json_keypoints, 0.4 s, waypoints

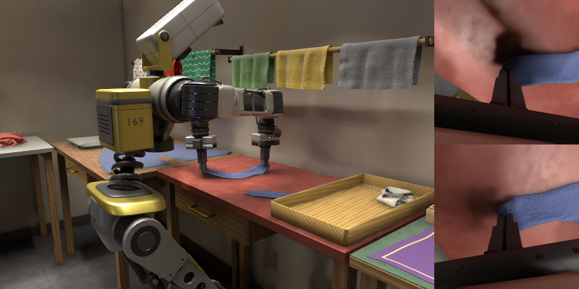R 518 57 799, -5 0 -100, -100 -1 5, 2. L 290 158 800, 3 -4 -100, 57 -82 5, 2. Base. Camera -410 -961 1130, 56 81 -18, 82 -57 -2
{"right": {"points": [524.4, 56.0, 918.7, 529.6, 56.6, 798.3, 507.2, 56.4, 799.4]}, "left": {"points": [286.2, 163.2, 919.6, 295.9, 148.8, 800.3, 283.2, 167.1, 799.2]}, "base": [0.0, 0.0, 0.000]}

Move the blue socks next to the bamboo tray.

{"right": {"points": [519.7, 31.7, 966.9, 523.5, 32.2, 846.5, 503.5, 32.0, 847.5]}, "left": {"points": [281.3, 138.3, 966.9, 291.1, 124.2, 847.6, 278.7, 142.1, 846.5]}}
